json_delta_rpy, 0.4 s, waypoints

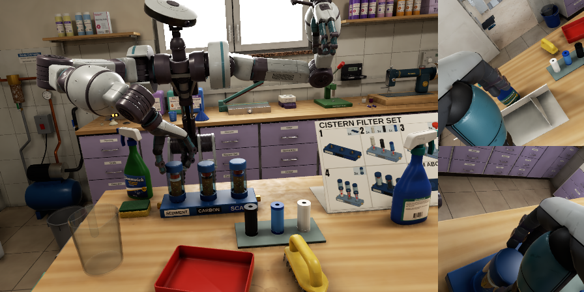R 669 11 166, -1 -2 -100, -63 77 -1, 63, tips 22 16 153, 30 100 155, 6 100 155. L 431 563 488, 0 0 -100, -100 0 0, 119, tips 21 14 152, 30 -130 154, 6 -130 154. Base. Camera 1613 166 522, -95 0 -31, 2 100 -7

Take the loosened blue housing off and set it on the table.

{"right": {"position": {"x": -1.4, "y": -0.4, "z": -0.2}, "rotation": {"roll": 0.9, "pitch": -0.1, "yaw": -42.3}, "thumb": {"thumb_x": -0.3, "thumb_y": -0.2, "thumb_z": 0.0}, "index": {"index_x": 0.0, "index_y": 0.4, "index_z": 0.0}, "middle": {"middle_x": 0.1, "middle_y": -0.4, "middle_z": -0.1}}, "left": {"position": {"x": -0.2, "y": -0.3, "z": 0.3}, "rotation": {"roll": 0.1, "pitch": 0.1, "yaw": 0.0}}, "base": {"forward": 0.0, "left": 0.1, "turn_left": 0.0}}
